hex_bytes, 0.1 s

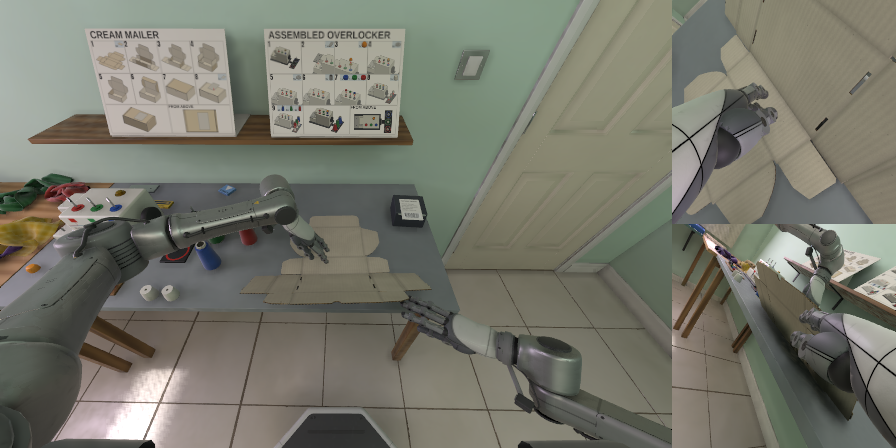R 243 640 211, -39 89 24, -76 -46 47, 39, tips 30 105 101, 29 155 105, 4 166 110, -19 156 105. L -136 608 455, -41 91 0, -91 -41 2, 31, tips 30 -105 101, 29 -155 104, 7 -150 125, -19 -157 105. Base. Head 0 46. Camera 1447, 0 72 69, 100 0 0

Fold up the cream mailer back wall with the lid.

73477C72F81B8047FC9F48008008008008008008008008008008008008FA7AD71D7828B26D6A108008008008008008007FA7E87EB800800800800800800800800
